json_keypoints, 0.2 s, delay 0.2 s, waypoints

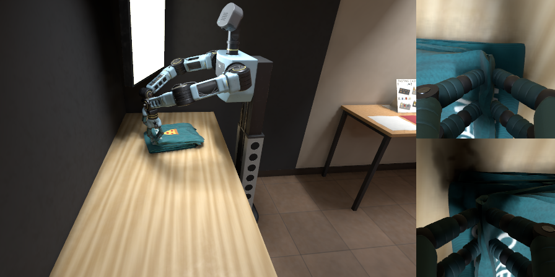R 529 -187 95, -5 -1 -100, -98 -20 5, 2, tips 18 -11 129, 19 7 128, -19 9 129, -19 -10 129. L 493 -4 96, -4 -1 -100, 98 20 -4, 2, tips 19 11 129, 19 -7 128, -19 -9 128, -19 10 129. Base. Camera 425 1258 778, -17 -86 -48, -98 18 4
{"right": {"points": [534.2, -186.1, 215.2, 539.4, -184.7, 94.8, 517.9, -189.1, 95.8], "thumb": [18.2, -11.2, 128.8], "index": [18.6, 7.0, 127.6], "middle": [-18.6, 9.0, 129.0], "ring": [-18.6, -9.7, 129.1]}, "left": {"points": [497.6, -2.2, 215.4, 503.6, -1.3, 95.1, 481.6, -5.8, 96.0], "thumb": [18.9, 11.3, 129.2], "index": [18.6, -7.3, 128.3], "middle": [-18.6, -9.0, 128.4], "ring": [-18.6, 9.6, 128.8]}, "base": [0.0, 0.0, 0.000]}

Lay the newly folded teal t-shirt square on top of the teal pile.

{"right": {"points": [548.9, -182.8, 203.5, 553.7, -182.4, 83.1, 533.3, -186.6, 84.1], "thumb": [18.5, 2.9, 122.0], "index": [18.6, -11.7, 116.8], "middle": [-18.6, -12.1, 116.5], "ring": [-18.6, 12.6, 116.3]}, "left": {"points": [511.9, -0.5, 203.6, 516.5, 0.5, 83.2, 497.0, -3.5, 84.1], "thumb": [18.5, -3.0, 122.3], "index": [18.6, 12.8, 116.9], "middle": [-18.6, 11.0, 117.1], "ring": [-18.6, -11.7, 116.7]}, "base": [0.1, 0.0, 0.000]}
